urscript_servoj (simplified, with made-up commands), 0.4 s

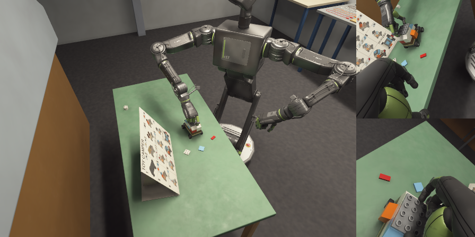R joints 79 44 -109 106 72 -30 10, 422 -87 842, -7 2 -100, 51 86 -2, 37, tips 16 11 110, 15 81 110, 6 45 63, -10 43 56, -22 42 51. L joints 81 80 -95 109 119 -59 -67, 368 303 941, 0 -1 -100, -12 99 -1, 25, tips 16 -19 124, 15 -74 125, 6 -44 74, -10 -40 66, -22 -39 59. Torso joints 455. Base. Camera 1228 383 1773, -58 -42 -69, -55 84 -5
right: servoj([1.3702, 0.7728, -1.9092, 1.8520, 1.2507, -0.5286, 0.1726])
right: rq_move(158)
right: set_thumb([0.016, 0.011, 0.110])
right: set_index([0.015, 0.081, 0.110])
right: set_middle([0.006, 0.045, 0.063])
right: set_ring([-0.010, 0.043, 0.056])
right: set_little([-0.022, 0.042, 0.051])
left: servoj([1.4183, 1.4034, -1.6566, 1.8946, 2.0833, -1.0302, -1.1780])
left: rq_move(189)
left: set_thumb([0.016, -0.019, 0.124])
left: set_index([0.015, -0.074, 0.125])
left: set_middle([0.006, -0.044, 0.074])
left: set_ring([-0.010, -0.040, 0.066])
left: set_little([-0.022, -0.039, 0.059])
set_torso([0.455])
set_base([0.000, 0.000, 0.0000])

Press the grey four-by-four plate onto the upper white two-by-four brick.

right: servoj([1.3623, 0.7888, -1.9085, 1.8654, 1.2415, -0.5331, 0.1823])
right: rq_move(198)
right: set_thumb([0.015, 0.023, 0.110])
right: set_index([0.016, 0.071, 0.110])
right: set_middle([0.006, 0.045, 0.065])
right: set_ring([-0.010, 0.042, 0.058])
right: set_little([-0.021, 0.041, 0.052])
left: servoj([1.4191, 1.4034, -1.6561, 1.8938, 2.0840, -1.0317, -1.1778])
left: rq_move(190)
left: set_index([0.015, -0.073, 0.125])
left: set_little([-0.021, -0.039, 0.059])
